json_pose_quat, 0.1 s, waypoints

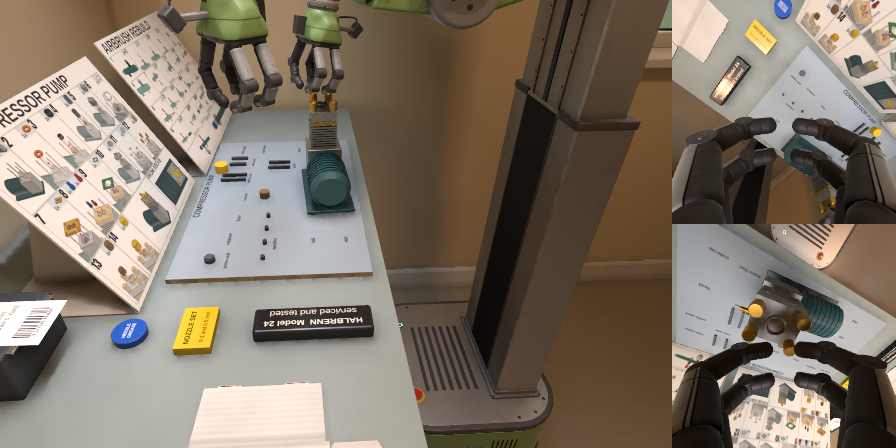R 394 -26 1016, 16 11 -98, -47 88 2, 20, tips 19 -18 131, 18 18 130, -18 18 130, -18 -18 130. L 491 238 1076, 0 0 -100, 65 -76 0, 15, tips 19 15 131, 18 -16 131, -18 -15 130, -18 15 130. Base. Camera 389 846 1278, -4 -83 -55, -100 5 0
{"right": {"position": [0.394, -0.026, 1.016], "rotation": [0.092, -0.240, 0.966, 0.034], "gripper": 0.020, "thumb": [0.019, -0.018, 0.131], "index": [0.018, 0.018, 0.130], "middle": [-0.018, 0.018, 0.130], "ring": [-0.018, -0.018, 0.130]}, "left": {"position": [0.491, 0.238, 1.076], "rotation": [0.000, -0.938, -0.345, 0.000], "gripper": 0.015, "thumb": [0.019, 0.015, 0.131], "index": [0.018, -0.016, 0.131], "middle": [-0.018, -0.015, 0.130], "ring": [-0.018, 0.015, 0.130]}, "base": [0.000, 0.000, 0.000]}

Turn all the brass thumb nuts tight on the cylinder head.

{"right": {"position": [0.401, -0.007, 1.015], "rotation": [0.117, -0.431, 0.893, 0.060], "gripper": 0.021, "index": [0.018, 0.018, 0.131]}, "left": {"position": [0.491, 0.239, 1.076], "rotation": [-0.002, -0.939, -0.343, 0.002], "gripper": 0.016}}
